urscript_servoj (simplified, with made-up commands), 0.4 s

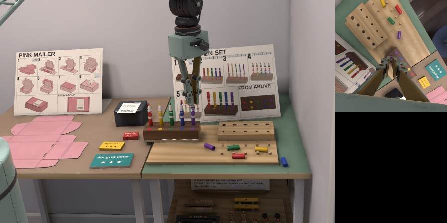R joints 33 53 91 0 36 103, 747 -463 945, -1 0 -100, -70 72 1, 10. Torso joints 252. Base. Camera -761 -641 1519, 91 16 -38, 14 -99 -9
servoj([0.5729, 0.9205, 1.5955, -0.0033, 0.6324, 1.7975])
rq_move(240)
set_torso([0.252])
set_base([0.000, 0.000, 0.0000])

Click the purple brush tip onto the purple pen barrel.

servoj([0.5723, 0.9301, 1.6042, -0.0059, 0.6056, 1.8003])
rq_move(254)
set_base([0.000, 0.000, -0.0001])
